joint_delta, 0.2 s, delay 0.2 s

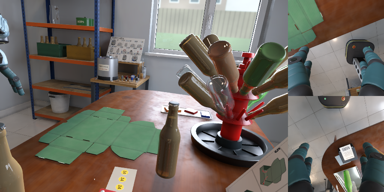R joints 128 2 -114 68 -47 88 147, 479 21 1056, 0 0 -100, 0 100 0, 112, tips 19 -66 131, 19 66 131, -19 66 131, -19 -66 131. L joints 111 88 -100 112 -85 100 -65, 393 409 950, 0 0 -100, 0 -100 0, 112, tips 19 66 131, 19 -66 131, -19 -66 131, -19 66 131. Torso joints 620. Base. Camera 1058 249 1136, -57 77 -29, 79 61 7

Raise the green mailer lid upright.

R499498500500500500501500 L499500500498500499498500 B510540516
